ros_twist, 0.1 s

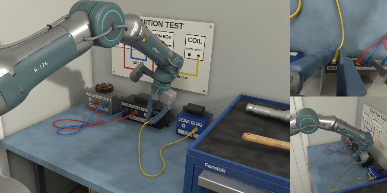R 752 66 850, -2 27 -96, -6 96 27, 9. Base. Camera -113 -529 1351, 76 54 -36, 59 -81 3

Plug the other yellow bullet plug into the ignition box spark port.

twist: {linear: {x: 0.003, y: 0.000, z: 0.001}, angular: {x: 0.00, y: 0.00, z: 0.00}}
gripper: {position: 0.006}
cmd_vel: {linear: {x: 0.000, y: 0.000}, angular: {z: 0.00}}
